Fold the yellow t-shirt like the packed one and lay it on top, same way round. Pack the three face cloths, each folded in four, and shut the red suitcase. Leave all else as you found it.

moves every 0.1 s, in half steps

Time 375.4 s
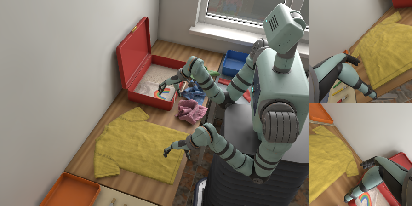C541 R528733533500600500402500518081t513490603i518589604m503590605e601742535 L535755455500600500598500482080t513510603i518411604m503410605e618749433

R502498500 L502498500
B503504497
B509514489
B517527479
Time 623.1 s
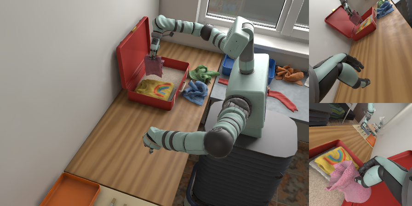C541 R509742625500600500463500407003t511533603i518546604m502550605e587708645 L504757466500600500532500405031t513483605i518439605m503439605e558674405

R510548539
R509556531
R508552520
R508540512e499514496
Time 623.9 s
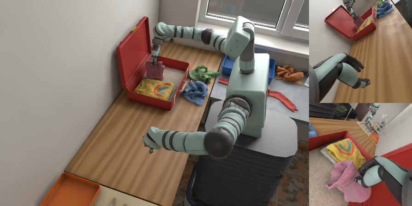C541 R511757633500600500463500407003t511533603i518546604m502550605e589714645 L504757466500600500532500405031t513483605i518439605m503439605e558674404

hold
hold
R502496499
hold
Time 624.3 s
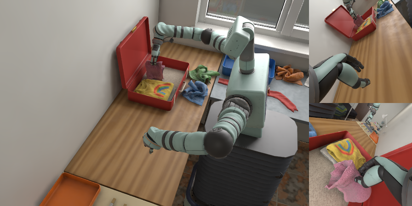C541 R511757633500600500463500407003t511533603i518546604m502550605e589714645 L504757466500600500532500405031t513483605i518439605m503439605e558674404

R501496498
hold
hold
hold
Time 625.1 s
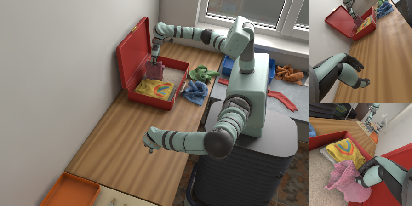C541 R511757633500600500463500407003t511533603i518546604m502550605e589714645 L504757466500600500532500405031t513483605i518439605m503439605e558674404

hold
hold
R502496499492500502500
R501498498487500506500
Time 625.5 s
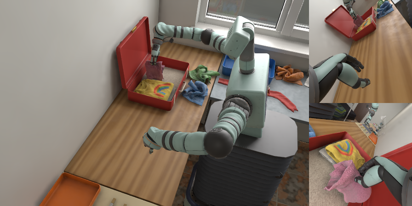C541 R511756633499600497463496407003t511533603i518546605m502550605e589714645 L504757466500600500532500405031t513483605i518439605m503439605e558674404

R503500497480500508500
R503502497474500510500
R504504499472500511500
R504506501472500512500e497540490
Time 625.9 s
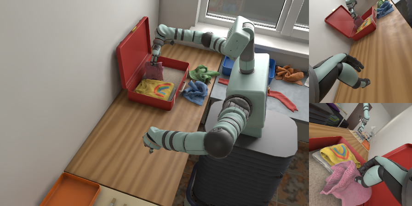C541 R511758632491597478464476410002t511534603i518547605m502550605e590719645 L504757466500600500532500405031t513483605i518439605m503439605e558674404

R505510503474500512500
R506514505476500509500e488540483
R508520512481500508500m502489495e484538480
R510526520487500506500e481528479
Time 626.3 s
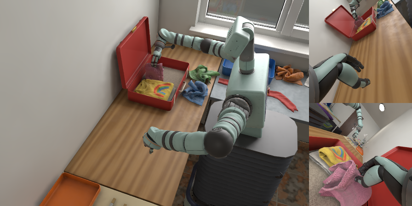C541 R511762634485591462467459415002t511534603i518547605m503550605e590728642 L504757466500600500532500405031t513483605i518439605m503439605e558674405

R511524524e480516481
R512518526t505527486e479506485
R512514528503500497500e478500488
R513512529505500496500e478496488
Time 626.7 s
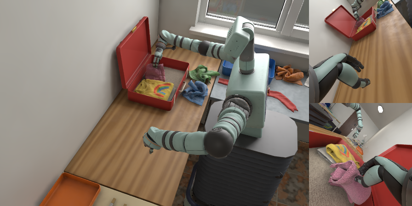C541 R514767640485591461466458415002t512534603i518547605m504551605e586730639 L504757466500600500532500405031t513483605i518439605m503439605e558674405

R514508531506500498500e478490488
R514504531506500498500m500488495e476484489
R514502525506500498500e474480491
R510500518e477480492
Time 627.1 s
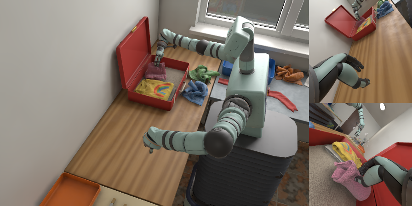C541 R516768647486592464466462414002t512534603i518547605m504550605e582728637 L504756467500600500532500405031t513483605i518439605m503439605e558674405

R507496508e483484493
R504496501502500499500
hold
hold
hold
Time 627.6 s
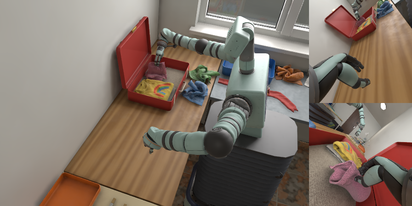C541 R516768648486593465466462414002t512534603i518547605m504550606e581726637 L504757466500600500532500405031t513483605i518439605m503439605e558674405

hold
R505496496
R507496496
hold
hold
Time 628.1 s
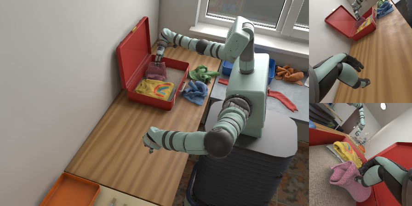C541 R516768647486593465466462414002t511534603i518547605m504550606e582727637 L504757466500600500532500405031t513483605i518439605m503439605e558674405

hold
hold
R504498499502498499500
R505500503504500499500
R506500505504500499500
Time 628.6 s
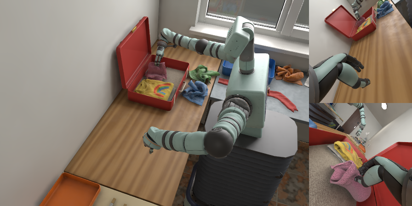C541 R516769648487593466466464413002t512534603i518547605m504550606e582727637 L504757466500600500532500405031t513483605i518439605m503439605e558674405

R508502506504500499500
R506502505506500498500
R506502505506500498500
R506502505506500498500
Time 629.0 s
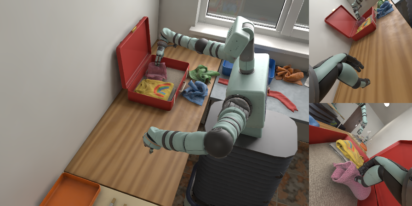C541 R517770650488594470466467412002t511534603i518547605m504550605e580725637 L504757466500600500532500405031t513483605i518439605m503439605e558674405

R506504507506500498500
R507504504503500497500
R507502502503500497500
R506504505506500498500
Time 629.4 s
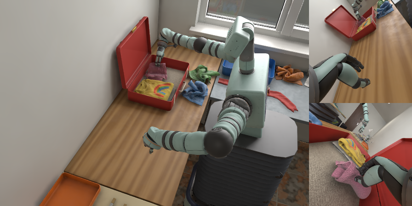C541 R518772652490596472465471411002t511534603i518547605m504550605e578723636 L504757466500600500532500405031t513483605i518439605m503439605e558674405

R506504505506500498500
R507504502506500498500
R507504502506500498500
R507504502506500498500
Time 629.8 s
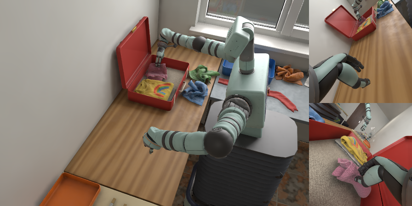C541 R518774653491597477464475410002t511534603i518547605m504550605e576721635 L504757466500600500532500405031t513483605i518439605m503439605e558674405

R504504501508500498500
R504506501508500498500e490494495
R507506502506500498500e487490491
R507504502506500498500e495500497
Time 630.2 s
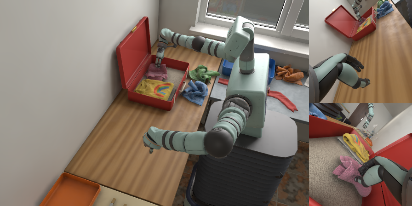C541 R518776655492598481464480409002t511534603i518547605m504550605e575720634 L504757466500600500532500405031t513483605i518439605m503439605e558674405

R504506501508500498500t505528485e505510503
R504506501508500498500e510514505
R506506500508500498500i499480490e509514503
R506506498506500498500e507512502
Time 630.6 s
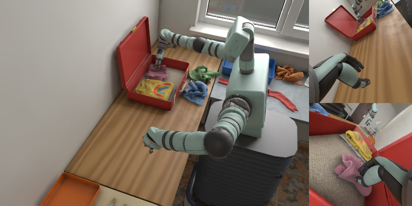C541 R518778656495599487464486408002t511534603i517547605m504550605e577723635 L504757466500600500532500405031t513483605i518439605m503439605e558674405

R506506498506500498500e504510501
R506506500508500498500e502508501
R504506499506500498500e502506499
R504504499504500499500e499504498
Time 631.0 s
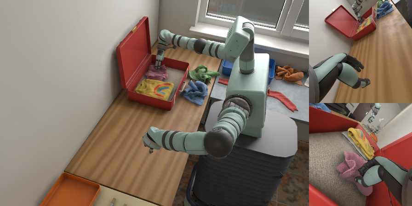C541 R519781656496600491464490407002t511534603i517547605m504550605e579725636 L504757466500600500532500405031t513483605i518439605m503439605e558674405

Re498502499
hold
R505498496
hold
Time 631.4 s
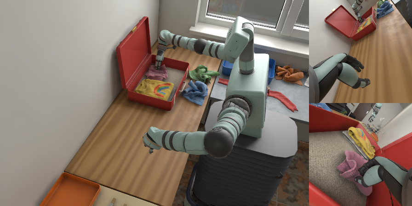C541 R519781656497600492464491407002t511534603i517547605m504550605e579726636 L504757466500600500532500405031t513483605i518439605m503439605e558674405

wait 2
Rt505522489i500484493m500490496
Rt504520491i500486494m500491496
R503498497502500499500t504515494i500490496m500493497
Rt502503499i501498499m499498499
Rt502494501i501504500m499502500
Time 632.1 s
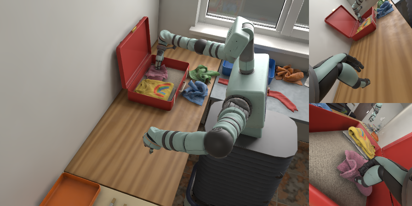C541 R518781656497600492464492407003t511533604i517547605m504550605e579726636 L504757466500600500532500405031t513483605i518439605m503439605e558674405

Rm499501500
R505498496502500499500t502490501i500507500m500505500
Rt501494500m500503500
Rt500493500i500509500m500508500
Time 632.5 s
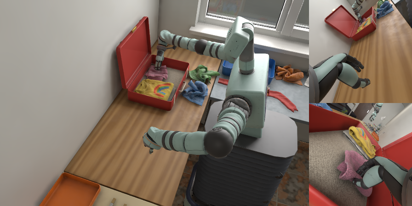C541 R519781656497600493464493407016t513525605i518553605m503553605e580727637 L504757466500600500532500405031t513483605i518439605m503439605e558674405

R504496499502500499500t500498500i500505500m500505500
Rt500496500i500507500m501509500
R503496497i500502500
R503494497502500499500t500495500i500504501m501509500
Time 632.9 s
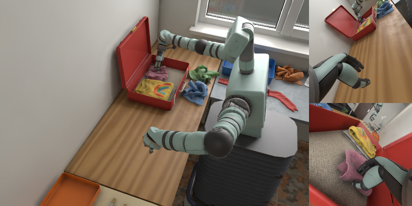C541 R519781656498600494464494407027t513521604i518560605m504561605e580727637 L504757466500600500532500405031t513483605i518439605m503439605e558674405

Ri500501500
R505496496502500499500t500494500i500504500m500503500
R503494497502500499500t500496500i500502500m499499500
R503494497502500499500t500494500i500505500m499501500
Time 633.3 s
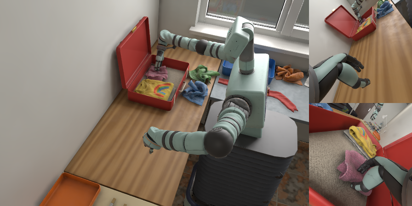C541 R519781656498600496464496407037t513515604i518563605m504566605e582727637 L504757466500600500532500405031t513483605i518439605m503439605e558674405

R503492497502502499500t500497500i500503500m499500500
R505480496502504499500t500495500i500506500m500504500
R505466496504504499500t500498500i500502500m500502500
R507452496504506499500t500494500i500506500m500505500
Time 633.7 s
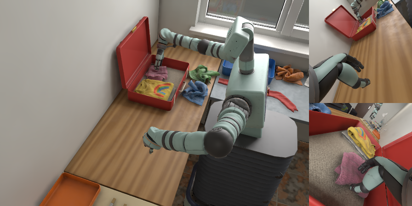C541 R519777656499600498462498408045t512511604i518568605m503568605e586728640 L504757466500600500532500405031t513483605i518439605m503439605e558674405

R508440493504508499500t500498500i500502500m500502500
R510440491502510499500t500496500i500504500m500504500
R511446488500514500500
R515450487500516500500
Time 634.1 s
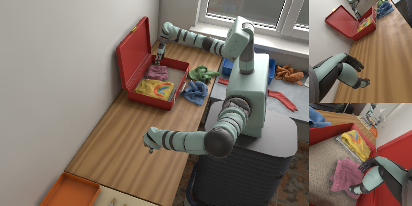C541 R520765654500600501454501411052t512507604i518572605m503572605e594726645 L504757466500600500532500405031t513483605i518439605m503439605e558674405

R516450485498516501500
R514460485498514501500
R513472488500510500500
R508484493
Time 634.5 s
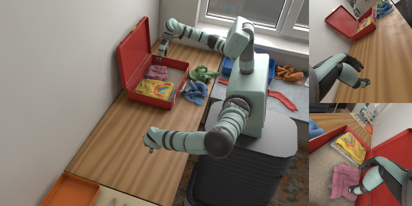C541 R523757651500600501445501417053t512507604i518572605m503573605e601724649 L504757466500600500532500405031t513483605i518439605m503439605e558674405

hold
hold
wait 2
R502498499
hold
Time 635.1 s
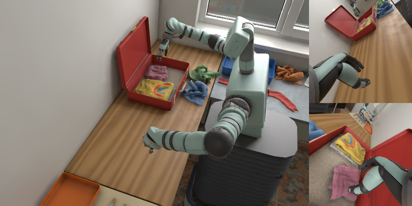C541 R523756651500600501445500417053t512506604i518572605m503573605e602724649 L504757466500600500532500405031t513483605i518439605m503439605e558674405

hold
R505502496498502501500t500501500
R508506493498506501500t500503500i500497500m500497500
R511510488500510500500t500504500m500499500
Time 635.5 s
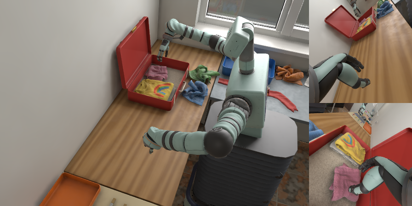C541 R524758650500600500442500418051t512508604i518571605m503572605e603725649 L504757466500600500532500405031t513483605i518439605m503439605e558674405

R514514483500512500500t501512499i500493500m500496500
R514518483500512500500t500504500i500496500m500496500
R512522486500512500500t500506500i500496500m500497500
R510526484500512500500t501514498i500489499m500493499
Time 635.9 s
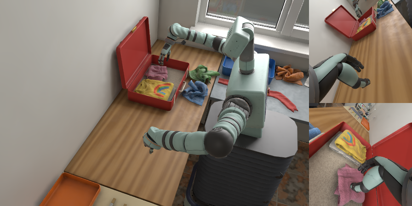C541 R527763647500600500435500424039t513515604i518566605m503568605e609728650 L504757466500600500532500405031t513483605i518439605m503439605e558674405

R510526484500512500500t500503500i500495500m500496500
R508528485500512500500m500496500
R506530486500514500500t499500500i500499500m500500501
R504534486500512500500t500510498i500493499m500497500
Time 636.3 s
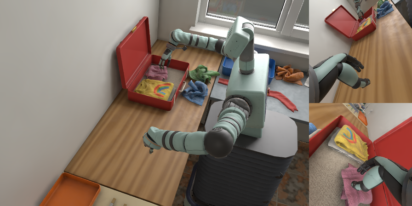C541 R528770644501600500427501431030t513520604i518560605m503564605e614732649 L504757466500600500532500405031t513483605i518439605m503439605e558674405

R502538487501510502500t500502500i500496500m500496500
R501542489501510502500m500495500
R498544488498510501500t500497501m500495500
R490532482498508501500t500501500i500499500m500499500
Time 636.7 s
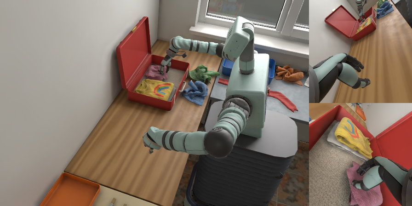C541 R527780641500600500422500437023t513522604i518557605m503558605e616738647 L504757466500600500532500405031t513483605i518439605m503439605e558674405

R482520476500504500500t501508498i500494498m500499499
R480508477t500500501i500499500m500499500
R484500480t500503500i500498500m500498500
Rt500506499i500497500m500497500
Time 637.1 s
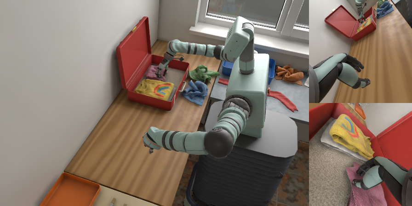C541 R523782636500600500422500438017t513525604i518554605m503556604e612740645 L504757466500600500532500405031t513483605i518439605m503439605e558674405

R499496496i500495499m500497500
Rt500504499i500497499
Rt500499500i500499500
Ri500501501
Rt500497501
R502496499t500497501i500502501m500500501
R500492500t500497501i500502500
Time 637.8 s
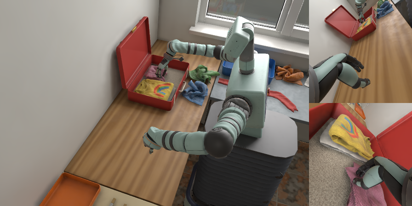C541 R523782636500600500422500438012t513528604i518551605m503554605e612740645 L504757466500600500532500405031t513483605i518439605m503439605e558674405

R496490501t499496501i500503501m500501501
R494492500i500503500m500501500
R491494497i500502500
R488496493t500499500
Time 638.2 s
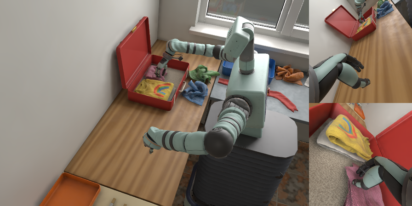C541 R521781636500600500422500438017t513524604i518554605m503554605e610740645 L504757466500600500532500405031t513483605i518439605m503439605e558674405

R488498493
R489498493
R493496496
R498496499
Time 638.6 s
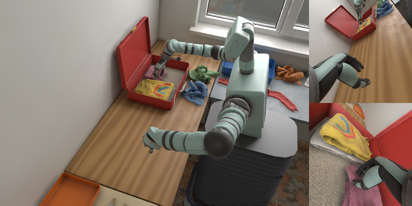C541 R519781635500600500422500438018t513524604i518555605m503554605e607740644 L504757466500600500532500405031t513483605i518439605m503439605e558674405

hold
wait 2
R502500501
R503504503
R504502505
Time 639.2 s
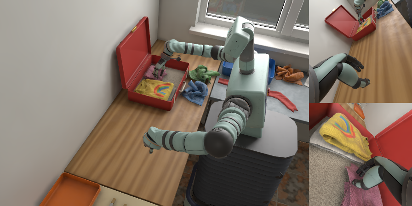C541 R519782635500600500422500438018t513524604i518555605m503554605e607740644 L504757466500600500532500405031t513483605i518439605m503439605e558674405

R505498509
R506498513
R507498515
R506498513
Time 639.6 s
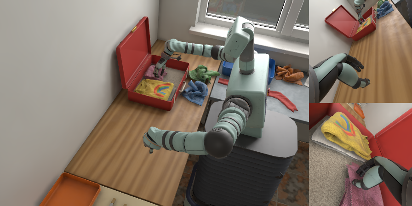C541 R519782638500600500422500438018t513524604i518555605m503555605e608740644 L504757466500600500532500405031t513483605i518439605m503439605e558674405

R505498511
hold
hold
hold
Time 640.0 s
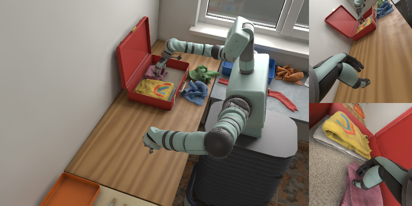C541 R520782639500600500422500438018t513524604i518555605m503555605e608740644 L504757466500600500532500405031t513483605i518439605m503439605e558674405

R504484501500502500500t500499500m500501500
R507468502500506500500t500497501i500502501m500502501
R508452500500510500500t500498500i500502500m500502500
R513442494500512500500t500497500i500502500m500502500e514480512
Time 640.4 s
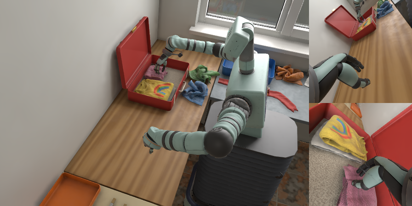C541 R521774639500600500418500442022t513522605i518556605m503556605e610736647 L504757467500600500532500405031t513483605i518439605m503439605e558674405

R518440490500514500500
R523440485500514500500t500498500i500502500m500502500
R529442479500516500500i500502500m500502500
R532446474498516501500t500498500i500502500m500502500
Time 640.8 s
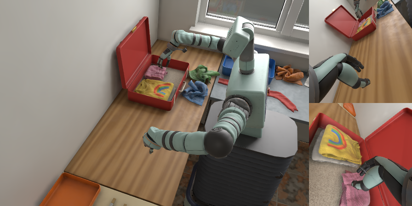C541 R526762635500600501412500452025t513520604i518558605m503559605e616730650 L504757466500600500532500405031t513483605i518439605m503439605e558674405

R528458475498512501500
R521470481500508500500
R512484490
hold
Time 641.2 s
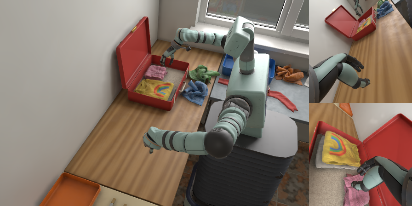C541 R530757632500600501410500457028t512519604i518559605m503559605e621725652 L504757466500600500532500405031t513483605i518439605m503439605e558674405

hold
hold
hold
B496500500
B483500500
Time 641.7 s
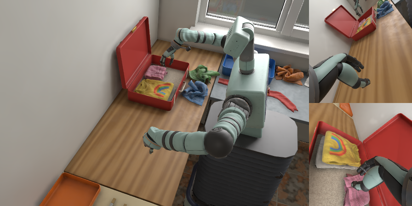C541 R530757632500600500410500457028t512519604i518559605m503559605e622725652 L504757466500600500532500405031t513483605i518439605m503439605e558674404

B468500500
B460500500
B460500499
B470500499
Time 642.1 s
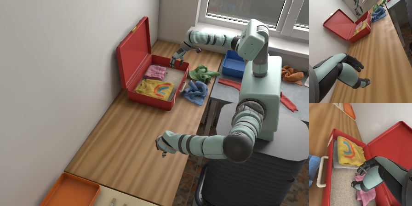C541 R547756626499600501410500457028t512519604i518559605m503559605e637725647 L521756461499600500532501405031t513483605i518439605m503439605e573673400

B486500500
R485508505
hold
hold
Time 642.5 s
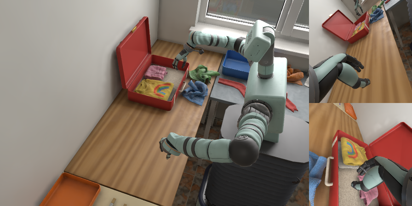C541 R548758626501600500410501457028t512519604i518559605m503559605e639726646 L522757460500600500532500405031t513483605i518439605m503439605e576675398

hold
hold
hold
hold
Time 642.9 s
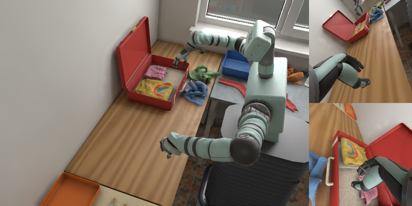C541 R549756625500600500410500457028t512519604i518559605m503559605e640725646 L523756460500600500532501405031t513483605i518439605m503439605e576674398

hold
hold
R511496501499506502500
R520498502500514506500i500501500
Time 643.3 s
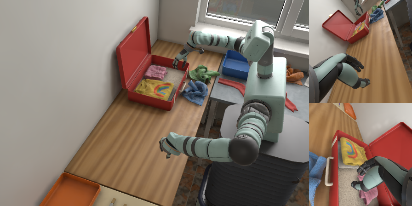C541 R549757626500600500409500458028t512519604i518559605m503559605e641725646 L523757460500600500532500405031t513483605i518439605m503439605e576674398

R526498503498522509500
R532500503497526511500m500501500
R534504502497528511500
R532506503497530511500t500499500
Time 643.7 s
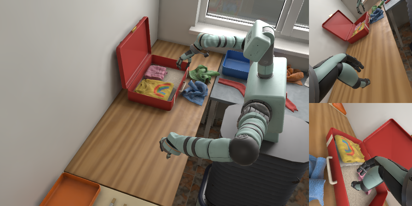C541 R555758626492600499403492477029t512519604i518560605m503560605e653724646 L523757460500600500532500405031t513483605i518439605m503439605e576674398

R532506501497530511500
R532506501497528511500
R531508499500528513500
R530512497500528513500e541540477
